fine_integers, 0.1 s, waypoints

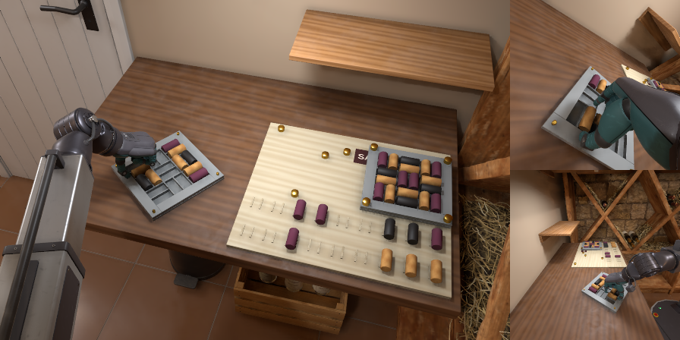R 778 -14 894, 0 1 -100, 63 -77 -1, 33, tips 15 8 122, 15 79 123, 7 32 73, -8 29 68, -17 31 59. Base. Camera 42 -300 1725, 66 1 -75, 1 -100 0
77764,-1397,89385,-29500,-10559,-64,3299,1480,791,12208,1532,7949,12325,721,3231,7273,-805,2875,6797,-1698,3091,5881,0,0,0

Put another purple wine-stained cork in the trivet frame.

77716,-1506,90681,-29422,-10794,-121,4270,1475,122,12101,1526,8680,12230,670,3303,8030,-809,2934,7047,-1791,3103,6502,-37,6,1
